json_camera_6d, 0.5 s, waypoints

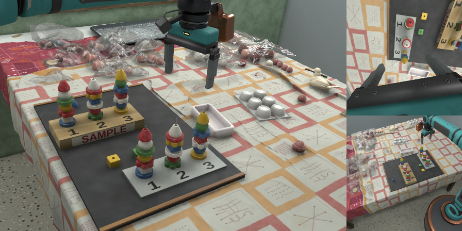R 36 -97 836, -6 85 52, -78 -36 50, 110. Camera 636, 7 -85 -52
{"arm": {"position": [0.036, -0.097, 0.836], "rotation": [-0.617, 0.373, -0.692, -0.784, -0.363, 0.503], "gripper": 0.110}}

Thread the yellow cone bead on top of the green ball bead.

{"done": true}
